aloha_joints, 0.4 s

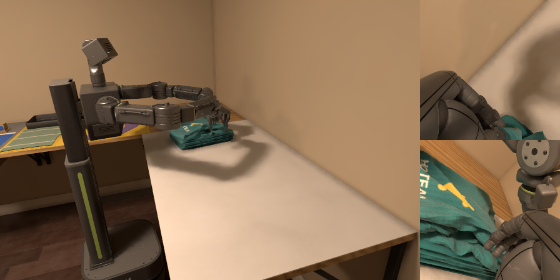R joints 93 56 -97 94 124 -41 -43, 561 -161 148, 10 24 -97, 41 88 26, 44, tips 13 11 104, 18 68 106, 4 68 105, -10 68 102, -23 69 92. L joints 88 -3 -93 47 63 -56 48, 689 -74 112, 5 -1 -100, -98 20 -5, 0, tips 13 -30 103, 18 -39 104, 3 -37 105, -10 -38 103, -23 -40 92. Torso joints 673. Base. Camera 48 -1414 601, 35 86 -37, 92 -39 -5
[1.544, -0.050, -1.632, 0.819, 1.097, -0.981, 0.832, 0.00, 0.013, -0.030, 0.103, 0.018, -0.039, 0.104, 0.003, -0.037, 0.105, -0.010, -0.038, 0.103, -0.023, -0.040, 0.092, 1.618, 0.977, -1.690, 1.648, 2.167, -0.722, -0.753, 0.55, 0.013, 0.011, 0.104, 0.018, 0.068, 0.106, 0.004, 0.068, 0.105, -0.010, 0.068, 0.102, -0.023, 0.069, 0.092, 0.673, 0.000, 0.000, 0.000]

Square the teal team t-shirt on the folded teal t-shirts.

[1.541, -0.051, -1.633, 0.819, 1.095, -0.978, 0.834, 0.00, 0.017, -0.058, 0.089, 0.015, -0.022, 0.095, 0.004, -0.030, 0.100, -0.010, -0.038, 0.103, -0.023, -0.040, 0.092, 1.530, 0.941, -1.631, 1.597, 2.285, -0.760, -0.964, 0.54, 0.013, 0.011, 0.104, 0.018, 0.068, 0.106, 0.004, 0.068, 0.105, -0.010, 0.068, 0.102, -0.023, 0.069, 0.092, 0.675, 0.000, 0.000, 0.000]
